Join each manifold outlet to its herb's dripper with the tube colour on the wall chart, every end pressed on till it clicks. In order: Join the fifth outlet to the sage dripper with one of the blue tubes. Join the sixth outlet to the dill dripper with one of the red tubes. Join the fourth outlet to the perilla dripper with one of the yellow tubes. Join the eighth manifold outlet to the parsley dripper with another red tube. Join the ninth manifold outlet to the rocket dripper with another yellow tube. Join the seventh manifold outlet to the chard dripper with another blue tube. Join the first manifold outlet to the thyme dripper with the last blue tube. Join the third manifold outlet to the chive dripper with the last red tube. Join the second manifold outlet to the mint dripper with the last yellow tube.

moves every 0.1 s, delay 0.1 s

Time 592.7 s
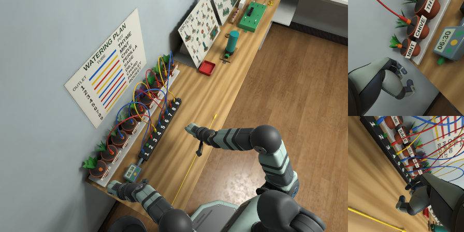C562 R527762364514596525422495562010t515523590i514556591m506536562r491534555e575661312 L438761289481595477583503444010t515477590i514444592m505464562r492466555e505666251

R506499498502497494500 L501502497495502500500
R503499499501498497500
R501499499
R501499499500500500500
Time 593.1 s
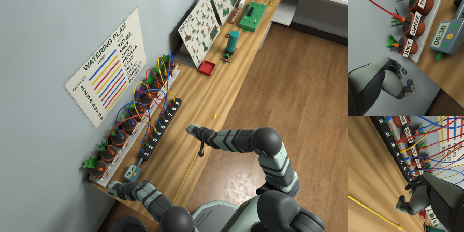C562 R529762363520594528419500558010t515523590i514556591m506536562r491534555e575660310 L438762288480594472581500441010t515477590i514444592m505464562r492466555e506667253

hold
hold
R500499500 B495495503
B487486507
B478476512
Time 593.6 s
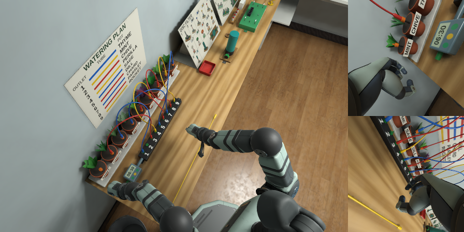C562 R529762363520594528419500558010t515523590i514556591m506536562r491534555e576660310 L438762288480594472581500442010t515477590i514444592m505464562r492466555e507667253

B470467515
B464459519
L503499500 B459454522
B457452523
